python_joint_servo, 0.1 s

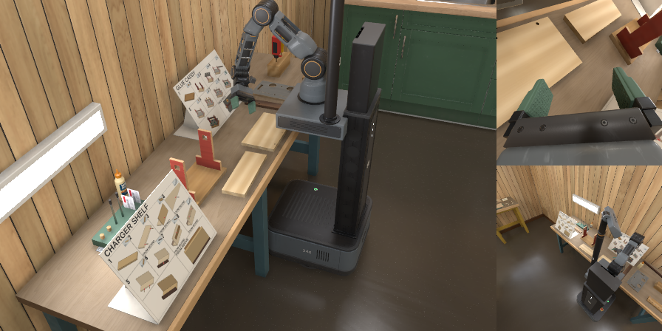R joints -3 41 121 55 67 -23, 352 155 129, -42 73 -54, 48 68 55, 94. Torso joints 561. Base. Camera -492 1927 1305, 34 -72 -61, -92 -40 -5
arm.servo_j([-0.046, 0.713, 2.111, 0.953, 1.170, -0.405])
arm.gripper.move(0.094)
torso.move(0.561)
base.move(0.000, 0.000, 0.000)

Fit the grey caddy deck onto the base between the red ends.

arm.servo_j([0.035, 0.695, 2.098, 0.776, 1.170, -0.502])
